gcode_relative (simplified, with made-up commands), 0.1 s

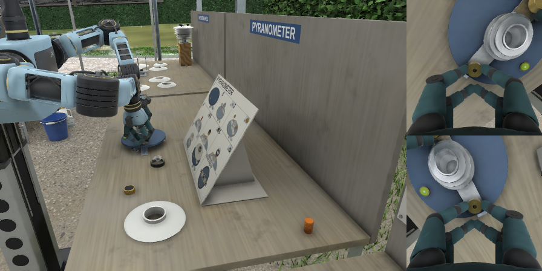R 382 -31 49, 7 14 -99, 89 -46 0, 17, tips 18 -16 129, 19 17 131, -19 5 126, -19 -5 126. L 379 126 49, 6 -7 -100, -75 -66 0, 17, tips 21 17 129, 19 -16 130, -19 -4 126, -19 5 126. Base. Camera 436 -1040 498, 16 90 -41, 98 -19 -3

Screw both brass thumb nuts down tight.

T1 G91 G1 X0.0 Y0.0 Z0.0 A0.0 B0.0 C0.0 S3.7
T1 M100 (thumb) -0.5 -13.1 6.1
T1 M100 (index) 1.0 22.0 15.5
T1 M100 (middle) 0.0 15.0 11.0
T1 M100 (ring) 0.0 -15.1 11.0
T2 G91 G1 X0.0 Y0.0 Z0.0 A0.0 B0.0 C0.0 S3.7
T2 M100 (thumb) 1.0 14.6 7.5
T2 M100 (index) -0.5 -20.6 14.0
T2 M100 (middle) 0.0 -14.6 11.0
T2 M100 (ring) 0.0 14.5 11.0
